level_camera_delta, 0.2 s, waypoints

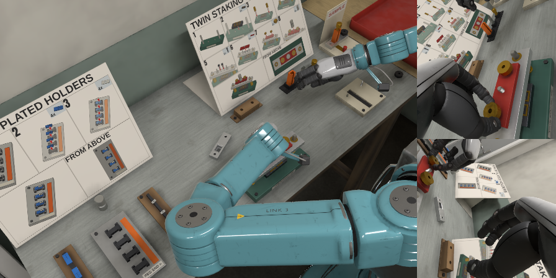R 251 835 795, -47 84 27, -87 -38 -31, 33, tips 15 23 124, 24 71 125, 6 71 125. L 126 893 606, -1 100 1, -8 1 -100, 8, tips 11 -31 124, 18 -63 125, 7 -44 69. Base. Camera 1006, -2 81 59, 100 2 0

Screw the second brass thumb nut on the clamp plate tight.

R500500500t500500500i501500500m499501500 L500500500500500500492t498486498i504513497m500500500 B500500500
